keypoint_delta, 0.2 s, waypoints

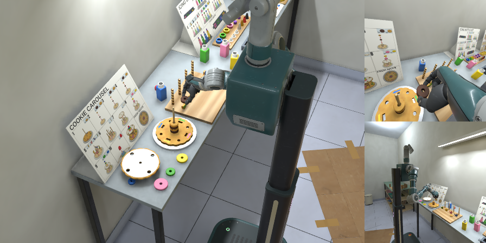R -16 1359 1460, -41 91 -10, -27 -1 96, 19, tips 16 23 124, 16 69 125, 6 45 63, -10 43 56, -22 42 51. Base. Camera 1530, -2 72 70, 100 2 0

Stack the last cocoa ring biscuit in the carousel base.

R485483471497500510504501481t501506499i501494499m500500500r499501500l501499501
